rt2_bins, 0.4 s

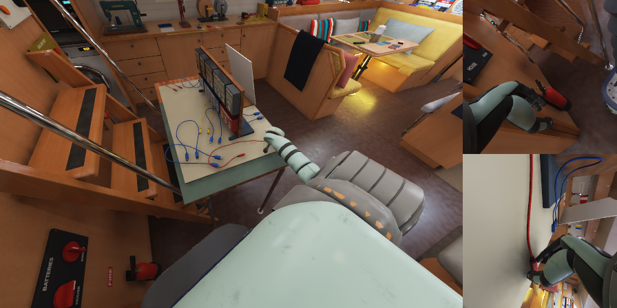R 373 -636 844, -18 -64 -75, 96 -28 0, 11, tips 13 23 104, 13 56 105, 6 36 58. L 134 341 610, 0 0 -100, -98 17 0, 22, tips 12 -22 104, 18 -57 105, 4 -57 105. Base. Head -39 51. Camera 65 -49 1475, 46 -40 -79, -63 -77 2

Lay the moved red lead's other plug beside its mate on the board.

0 128 128 154 128 128 128 221 128 128 128 128 127 128 128 127 130 128 128 128 128 128 128 183 128 128 128 128 128 128 128 128 128 128 128 128 128 128
